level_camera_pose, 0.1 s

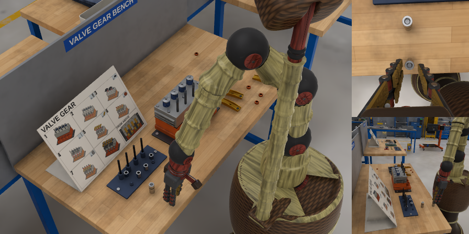R -38 1390 942, -11 99 8, 59 0 81, 33. Base. Camera 1451, -2 72 69, 100 2 0
R490847485489599508559500581033 B500500500

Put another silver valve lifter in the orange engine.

R490849485488599508559500581033
